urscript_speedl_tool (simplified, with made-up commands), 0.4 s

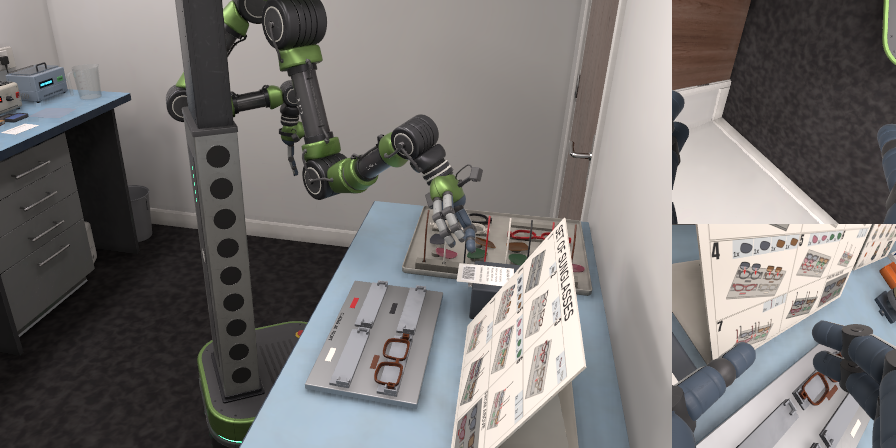R 235 562 1054, 16 53 -83, -64 -59 -50, 39, tips 0 -28 146, 12 27 147, -12 27 147. L -90 733 1973, 54 84 1, -84 53 -8, 126, tips 0 75 145, 12 -74 147, -12 -74 147. Base. Camera 1652, -1 44 90, 100 2 0

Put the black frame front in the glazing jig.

right: speedl(in_tool([0.125, -0.153, -0.150, -0.07, 0.78, -1.11]), a=5)
right: rq_move(176)
right: set_thumb([0.000, 0.000, 0.000])
right: set_index([0.000, 0.000, 0.000])
right: set_middle([0.000, 0.000, 0.000])
left: speedl(in_tool([-0.001, 0.000, 0.000, 0.00, 0.00, 0.00]), a=5)
left: rq_move(0)
left: set_thumb([0.000, 0.000, 0.000])
left: set_index([0.000, 0.000, 0.000])
left: set_middle([0.000, 0.000, 0.000])
set_base([0.000, 0.000, 0.000])
